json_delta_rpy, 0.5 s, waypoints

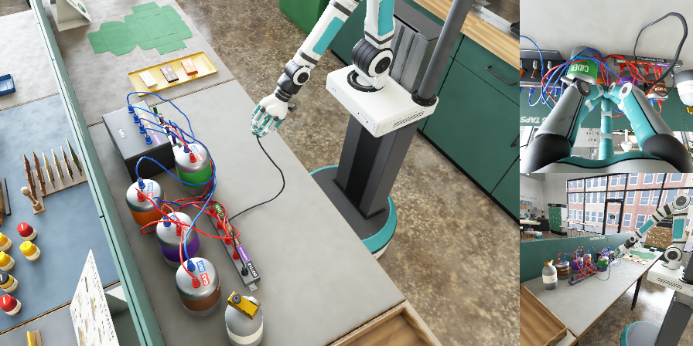R 533 10 265, 59 1 -80, 60 65 46, 8, tips 0 -11 146, 5 -2 143, 9 7 146, -7 11 146, -14 -5 146. Base. Camera 1008 910 1285, -30 -56 -78, -88 47 0

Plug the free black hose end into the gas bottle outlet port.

{"arm": {"position": {"x": 59.6, "y": 123.0, "z": 66.1}, "rotation": {"roll": 13.1, "pitch": -11.9, "yaw": -0.7}, "grip": 0.04, "thumb": {"thumb_x": 0.0, "thumb_y": 18.0, "thumb_z": -11.0}, "index": {"index_x": -18.0, "index_y": 7.0, "index_z": -14.0}, "middle": {"middle_x": -18.0, "middle_y": -19.0, "middle_z": -18.0}, "ring": {"ring_x": 15.1, "ring_y": -21.9, "ring_z": -18.0}, "little": {"little_x": 26.0, "little_y": 9.0, "little_z": -18.0}}}
